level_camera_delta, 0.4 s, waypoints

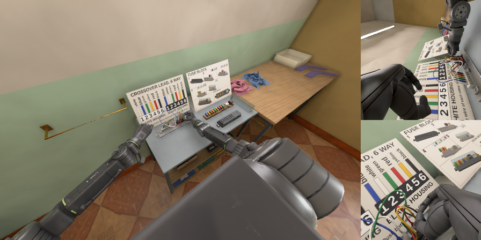R 17 641 576, -91 27 31, 33 0 95, 0, tips 15 33 90, 16 42 91, 6 38 53, -8 36 47, -18 35 43. L -177 527 375, -16 63 76, -66 50 -56, 6, tips 15 -26 90, 15 -53 92, 5 -37 62, -8 -34 56, -18 -33 49. Base. Head -34 50. Camera 700, 0 77 64, 100 0 0

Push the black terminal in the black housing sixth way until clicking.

R500496501499500500501t502514491i503488491m500500500r500499500l501499500 L500501502500500500501t500500500i500500500m500500500r500500500l501500499 B500500500 E501500
